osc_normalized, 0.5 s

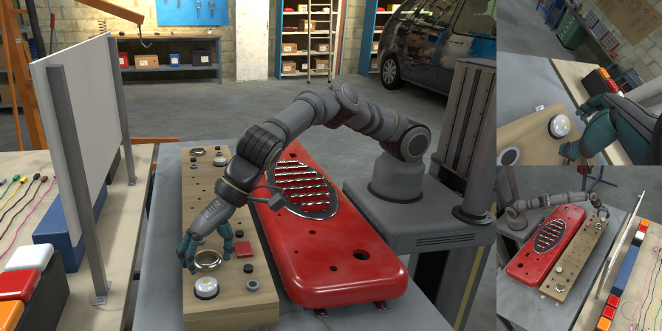R 607 326 961, 0 0 -100, 95 33 0, 51, tips 12 7 104, 18 71 105, 3 71 105. Base. Camera 623 846 1374, -15 -90 -41, -99 16 0

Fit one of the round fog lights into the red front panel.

[0.016, 0.031, -0.056, 0.000, 0.000, 0.000, -0.28, 0.000, 0.000, 0.000, 0.000, 0.000, 0.000, 0.000, 0.000, 0.000, 0.000, 0.000, 0.000]
